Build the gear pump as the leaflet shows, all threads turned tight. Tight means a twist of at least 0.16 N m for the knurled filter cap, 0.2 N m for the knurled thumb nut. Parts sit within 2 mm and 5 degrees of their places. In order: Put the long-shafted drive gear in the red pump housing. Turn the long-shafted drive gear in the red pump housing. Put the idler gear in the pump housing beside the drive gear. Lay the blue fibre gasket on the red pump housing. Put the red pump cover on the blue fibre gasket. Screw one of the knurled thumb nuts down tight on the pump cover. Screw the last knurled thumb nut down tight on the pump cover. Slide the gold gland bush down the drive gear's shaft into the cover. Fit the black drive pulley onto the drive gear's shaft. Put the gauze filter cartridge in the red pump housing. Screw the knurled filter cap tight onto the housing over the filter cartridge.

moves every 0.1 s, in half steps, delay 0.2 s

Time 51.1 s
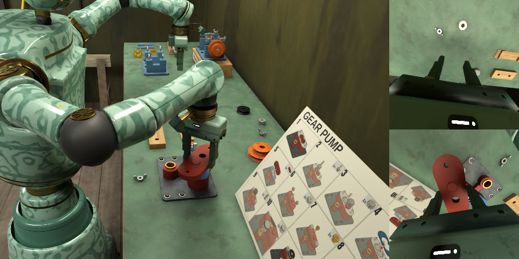C530 R510619427500600500408500539058e462571372 L494611572500600500509500400046e432552612

R495500572500440500500
R496506554501456499500
R497508530501474499500
R498506514500488500500
R499502504
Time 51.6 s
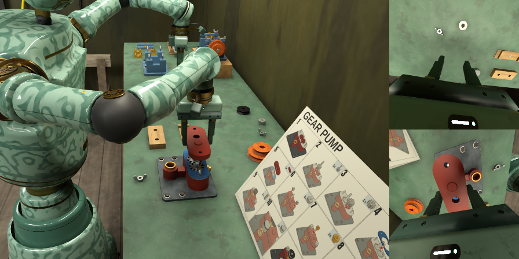C530 R509619447500600500401500483058e472568385 L494611572500600500509500400046e432552612

hold
hold
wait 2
R496496499
R496498499500502500500
R496502499
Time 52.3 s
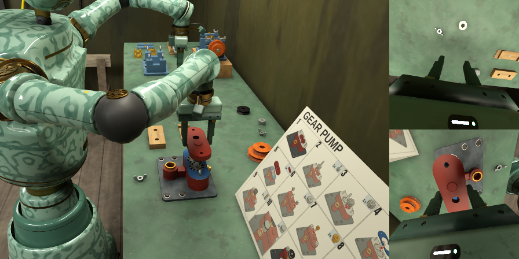C530 R509620448500600500402500482058e472568386 L494611572500600500509500400046e432553612

R497508500
R497514500
R500520500
R497524500
R497526500
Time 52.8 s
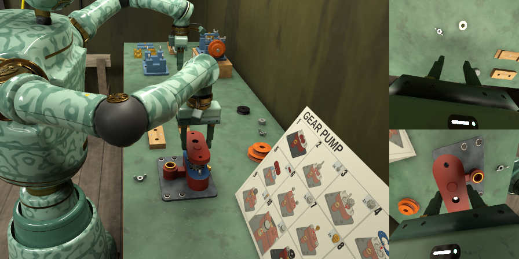C530 R509624447500600500401500483058e472570386 L494611572500600500509500400046e432553612

R497526500
R497526500
R497524500
R497522500
R497512500
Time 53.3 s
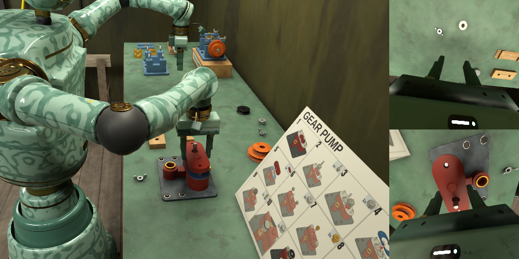C530 R509632448500600499402500483058e472574386 L494611573500600500509500400046e432552612

R496504499
R497500497
hold
hold
R496504499500500500512
hold
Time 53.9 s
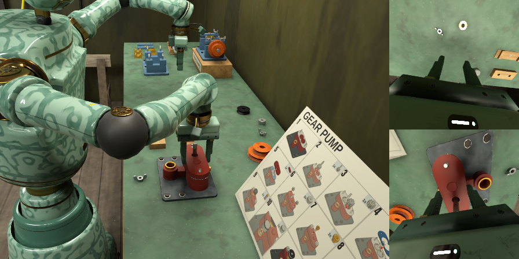C530 R509635448500600500402500482058e472577386 L494611573500600500509500400046e432553612

hold
hold
R500500500
hold
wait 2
R500488500
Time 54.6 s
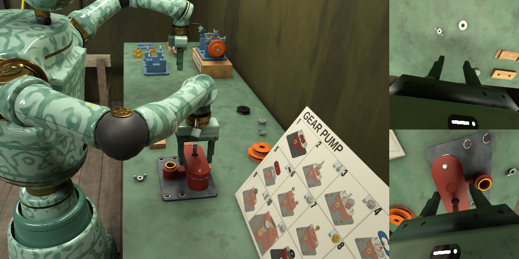C530 R509636447500600500402500482070e472577385 L494611572500600500509500400046e432553612

R499476499
R498462496
R500454492499502499476
R502464472
R501482446500504500500
R500494418500506500500
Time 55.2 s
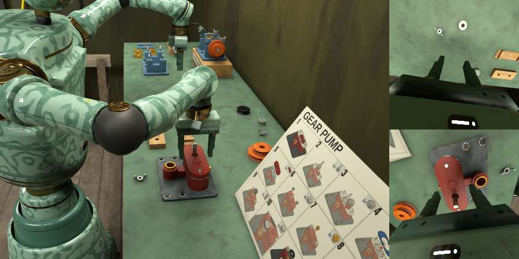C530 R509629447500600500401500483063e472573385 L494611572500600500509500400046e432553612

R501498400500508500500
R502498392499508501500
R502498390499508501500
R502498390500508500500
R500500388499508499500
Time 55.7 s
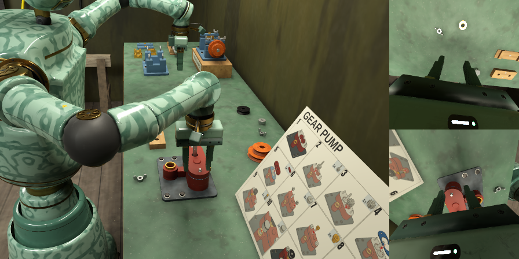C530 R509627422500600500401500489046e459571368 L494611572500600500509500400046e432553612

R502500387497508500500
R503498388499508501500
R502498390499508501500
R500498388499508499500
R500498388499508499500
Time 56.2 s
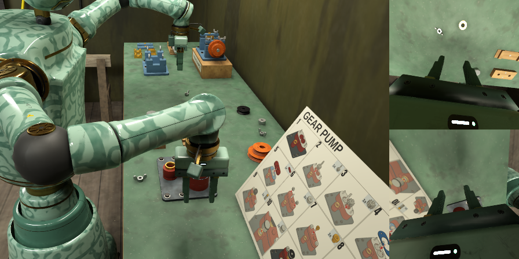C530 R510627393500600501400500496046e445572358 L494611572500600500509500400046e432553612

R502500387497508500500
R502508390497508500500
R503518391499508501500
R501530397500508500500
R501538405499506499500
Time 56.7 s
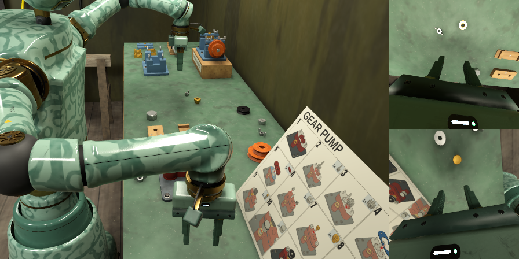C530 R510628363500600500400500504046e439573354 L494611572500600500509500400046e432553612

R502534425497504500500
R501526446497504500500
R500518470
R501508487
R501502496
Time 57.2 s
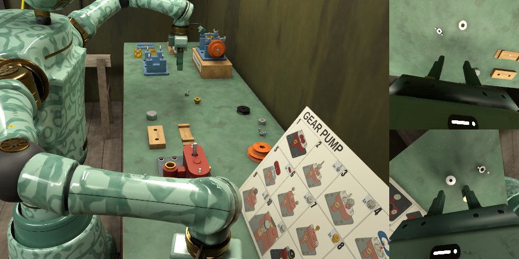C530 R510636343500600500400500509046e440576355 L494611572500600500509500400046e432553612

hold
hold
hold
hold
R501506499
R503514497
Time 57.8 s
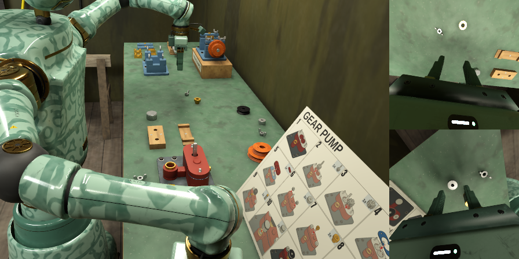C530 R511637342500600500400500509046e440576355 L494611572500600500509500400046e432553612

R504528496
R501538496
R500538500
R500530500
R500518500
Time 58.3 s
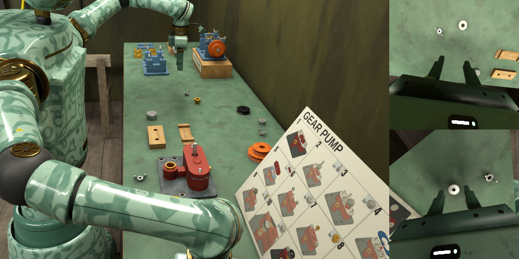C530 R511644341500600500400500509046e442579356 L494611572500600500509500400046e432553612

R499508499
R497502500
hold
hold
R500498500500500500460
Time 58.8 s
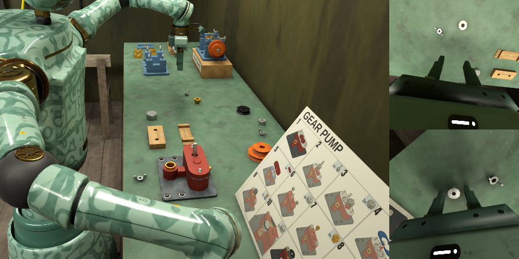C530 R511647341500600500400500509046e442580356 L494611572500600500509500400046e432553612

R500498500500500500460
R500498500500500500464
hold
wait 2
R499492501
R499478501
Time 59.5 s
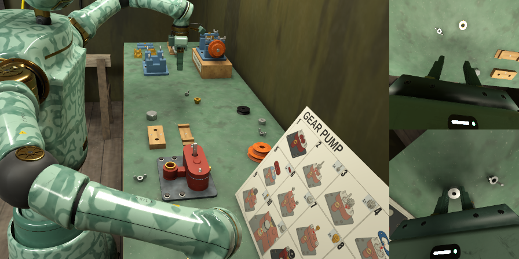C530 R512647341500600500400500509026e442580356 L494611572500600500509500400046e432553612

R499454513500494500500
R500432530500486500500
R499422559500470500500
R500424588501458501500
R501442605501450501500
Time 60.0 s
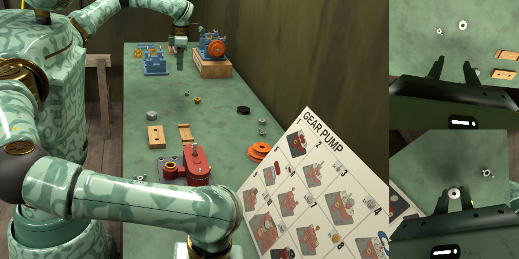C530 R511634348500600499400500497026e440575355 L494611572500600500509500400046e432552612

R500462612501446501500
R498480616501444501500
R498492616501444501500
R500498617501444501500
R500502617503444500500
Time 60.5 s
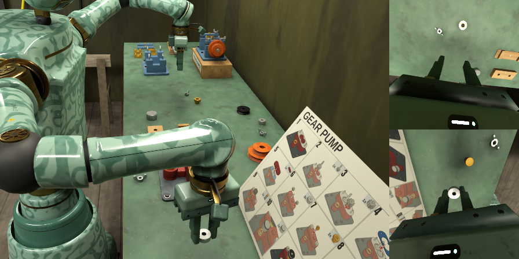C530 R511625374500600499411500455026e441572356 L494611572500600500509500400046e432552612

R497502618503444500500e541488527
R497500618501444501500
R498498616501444501500
R498500616501444501500
R498500610503446500500
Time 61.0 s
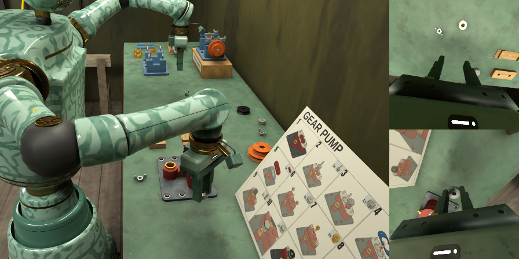C530 R511625407500600499448499414026e454569364 L494611572500600500509500400046e432553612

R498500599501452499500
R498502581501462499500
R498506558501472501500
R498508534501482501500
R499506516
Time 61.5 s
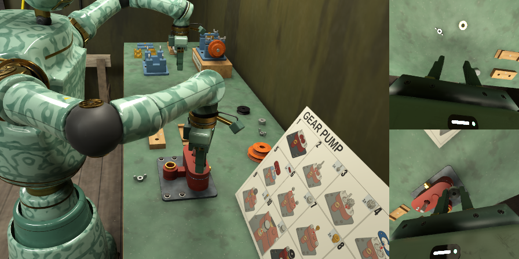C530 R511626431500600500486500401026e465568376 L494611573500600500509500400046e432553612

R499502504501498499500
hold
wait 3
R500500503
R500502503
R500504503
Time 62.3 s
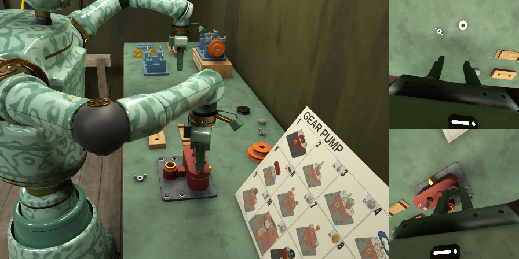C530 R511627433500600500490500401026e466569377 L494611572500600500509500400046e432553612

R500508500
R499510499
R499510499
R499508501
R499504501
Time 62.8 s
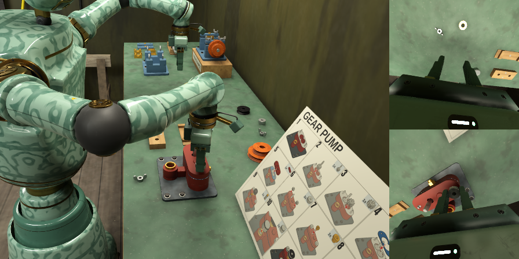C530 R511629433500600500490500401026e466570377 L494611572500600500509500400046e432553612

hold
hold
R500502500500544500500
R500502500500588500500
R500502500500606500500
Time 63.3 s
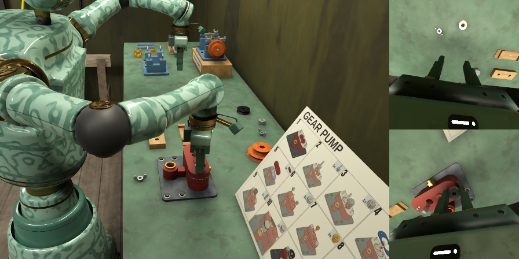C530 R511630433500600500478500402026e466570377 L494611572500600500509500400046e432553612

R500502500500608500500
R500502500500608500500
R500502500500608500500
R500502500500608500500
R500502500500608500500
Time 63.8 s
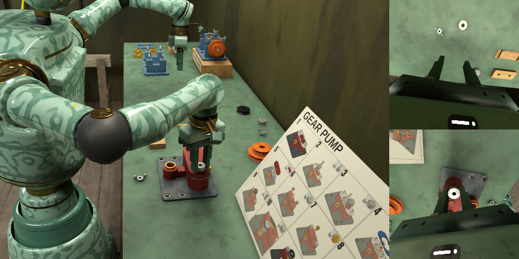C530 R511630433500600500407500463026e467574377 L494611572500600500509500400046e432553612

R500502500500608500500
R500502500500608500500
R500502500500610500500
R499502499501610499500
R499502499501610499500
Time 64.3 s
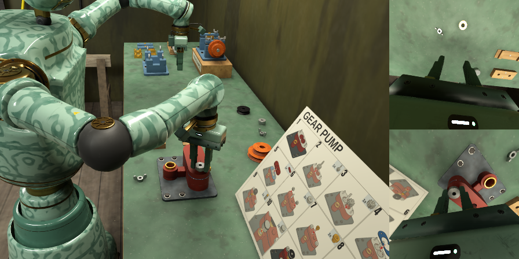C530 R511630433500600500418500557026e467578377 L494611572500600500509500400046e432553612

R497502500500608500500e500528503
R497502500500608500500
R499502501501610501500
R497502500501608501500
R497502500500608500500
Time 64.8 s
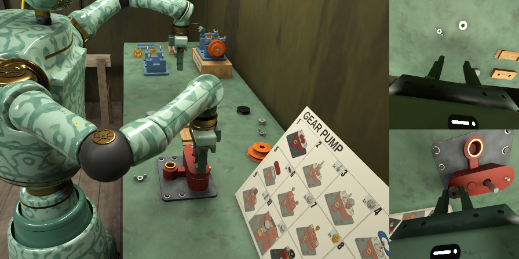C530 R511630433500600500502500600026e466585377 L494611572500600500509500400046e432553612

R497502500500608500500
R497500500501608501500
R499500501501608501500
R499500501500608500500e500512503
R499500501500608500500e500502500
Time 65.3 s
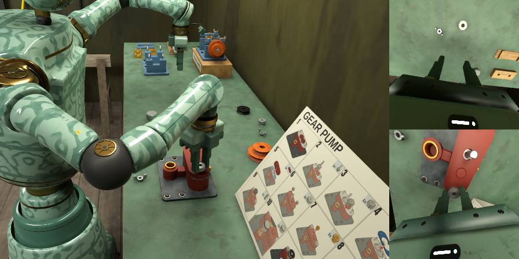C530 R511630433500600500584500554026e466590378 L494611572500600500509500400046e432553612

R497500500500606500500e499496499
R497500500500608500500
R499500501500608500500e500502500
R499500501500606500500
R500500500500600500500
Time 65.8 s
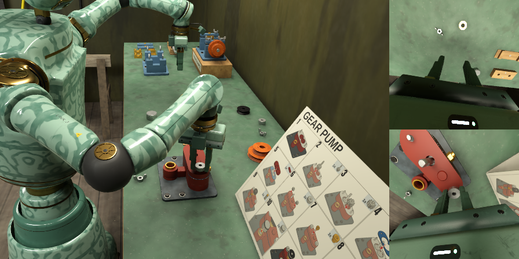C530 R511630433500600500595500468026e466591379 L494611572500600500509500400046e432552612

R500500500500564500500
R500500500501524499500
hold
hold
R500500500500500500510
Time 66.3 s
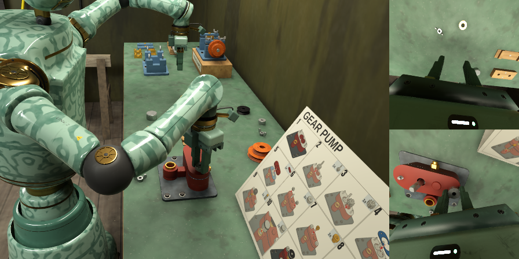C530 R511630433500600500562500421026e466593379 L494611572500600500509500400046e432553612

R500500500500500500507
hold
hold
R497498500500492500500
R497498500500454500500
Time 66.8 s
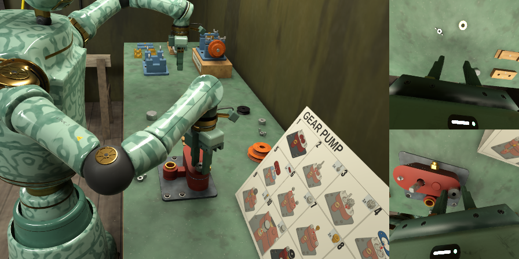C530 R512630433500600500562500421033e466593379 L494611572500600500509500400046e432553612

R500500500500412500500
R500500500500390500500
R499498499500386500500
R499498499500386500500
R499498501500388500500
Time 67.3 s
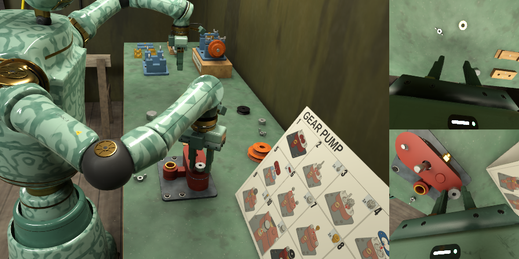C530 R511630433500600500599500485033e466588378 L494611572500600500509500400046e432553612

R499498501500388500500
R500498500500386500500
R500498500500386500500
R500498500500388500500
R499498499500388500500
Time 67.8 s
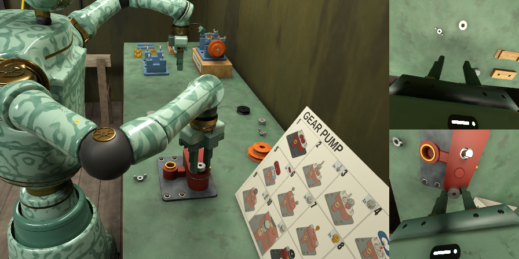C530 R511630433500600500563500578033e467581377 L494611572500600500509500400046e432553612

R499498499500386500500
R499500499500386500500
R499500501500386500500
R499498501500386500500
R500498500500388500500
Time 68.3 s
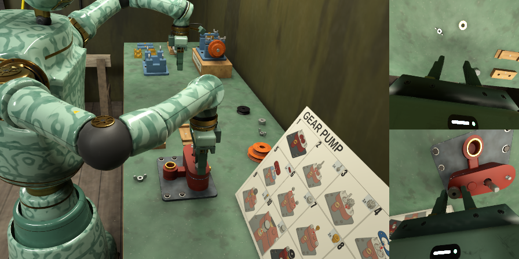C530 R511631433500600499465501594033e467576377 L494611572500600500509500400046e432553612

R500498500501386501500
R500498500501386501500
R499500499500386500500
R499498499500386500500
R499498501500388500500
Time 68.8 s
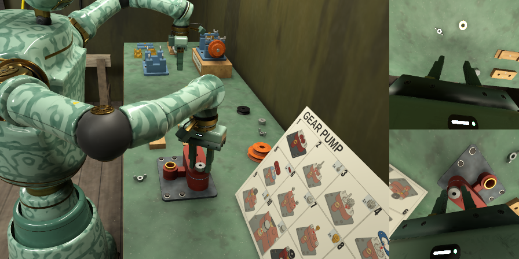C530 R512630433500600500404500527033e467572377 L494611572500600500509500400046e432553612

R499498501500386500500
R500500500500386500500
R499500499500386500500
R499498499500386500500
R497498500500394500500
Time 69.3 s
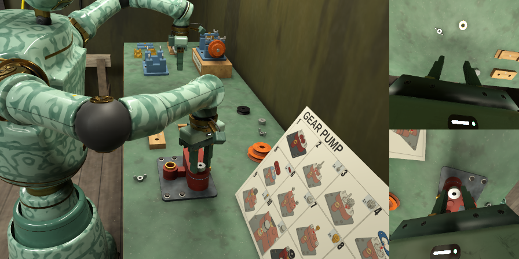C530 R511631433500600500428500431033e466568378 L494611572500600500509500400046e432553612

R499498501500432500500
hold
hold
R500500500500500500467
hold
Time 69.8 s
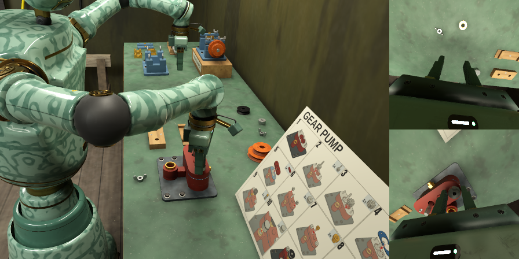C530 R511630433500600500481500402033e466565378 L494611572500600500509500400046e432553612

hold
hold
R500500500500508500500
R500500500500548500500
R499500501500590500500
R499500501500608500500
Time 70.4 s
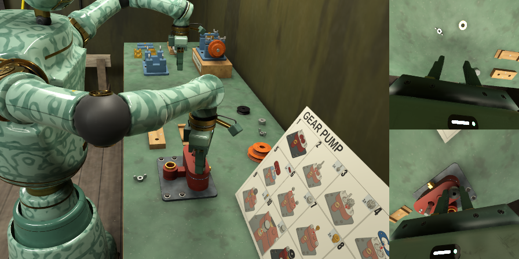C530 R511630433500600500479500402026e466565378 L494611572500600500509500400046e432553612

R499500501500612500500
R499500501500614500500
R499500501500614500500
R499500501501614499500
R499500501501614499500
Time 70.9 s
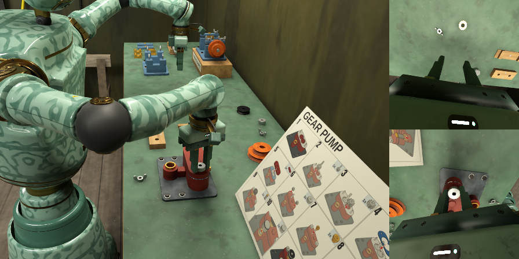C530 R511630433500600500405500468026e467569377 L494611572500600500509500400046e432553612

R499500501500614500500
R499500501500614500500
R499500501500614500500
R499500501501614499500
R499500501501614499500
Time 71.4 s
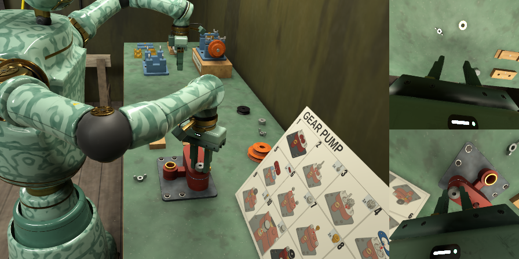C530 R511630433500600500425500566026e467574377 L494611572500600500509500400046e432553612

R499500501500614500500
R499500501500614500500
R499500501500614500500
R499500501500612500500
R499500501500614500500
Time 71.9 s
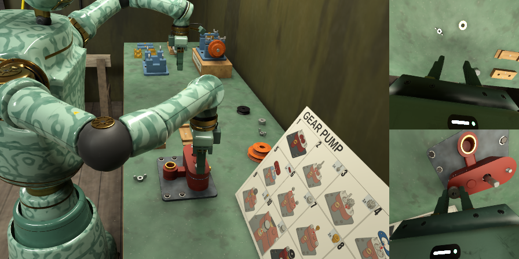C530 R511630433500600500519500598026e467579377 L494611572500600500509500400046e432553612

R499500501500614500500
R499500501500614500500
R499500501500612500500
R499500501500612500500
R499500501501614499500e499532504
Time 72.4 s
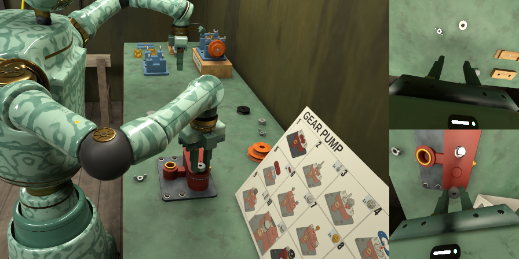C530 R511631433500600500594500533026e467584377 L494611572500600500509500400046e432553612

R499500501501614499500
R500500500500614500500
R500500500500606500500
R500500500501568499500
R500500500501526499500
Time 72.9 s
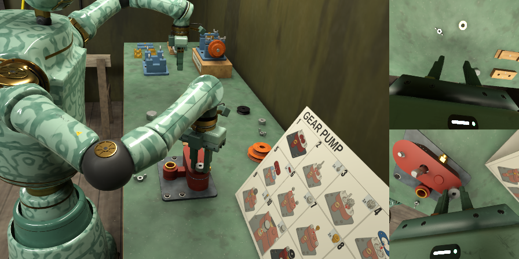C530 R511631433500600499583500444026e467590379 L494611572500600500509500400046e432553612

hold
hold
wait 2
R499500499500500500510
R499500499500500500507
hold
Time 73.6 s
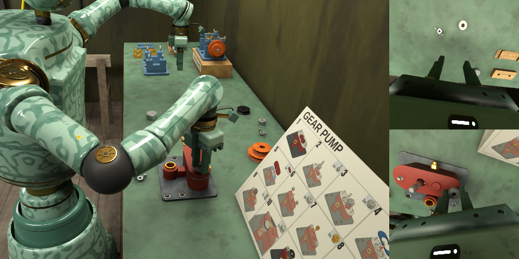C530 R511631433500600500562500421028e466592379 L494611572500600500509500400046e432553612

R499498501
R499498501500474500500
R499498501500430500500
R500498500500398500500
R499498499500388500500
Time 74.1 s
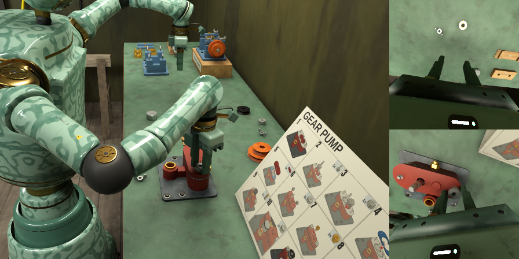C530 R511631433500600500572500431033e466591379 L494611572500600500509500400046e432553612

R499500499500388500500
R500500500500388500500
R500498500500386500500
R500498500500386500500
R497498500500386500500
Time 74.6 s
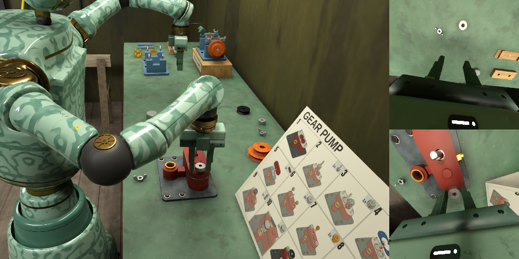C530 R511631433500600500597500525033e467584377 L494611572500600500509500400046e432553612

R497498500501388499500
R500498500501386499500
R500498500500386500500
R500498500500386500500
R500498500500386500500
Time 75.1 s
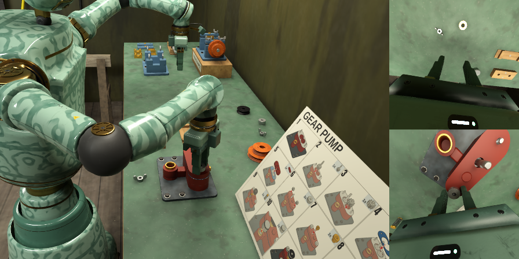C530 R511631433500600500537500593033e466579377 L494611572500600500509500400046e432553612

R499500499500388500500
R497500500500388500500
R499498499500386500500
R500498500500386500500
R499498501500386500500
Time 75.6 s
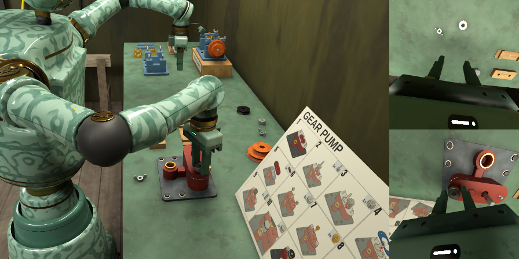C530 R511631433500600500430500572033e466573377 L494611572500600500509500400046e432553612

R500498500500388500500
R500500500500386500500
R499500499500386500500
R497498500500386500500
R499498501500388500500
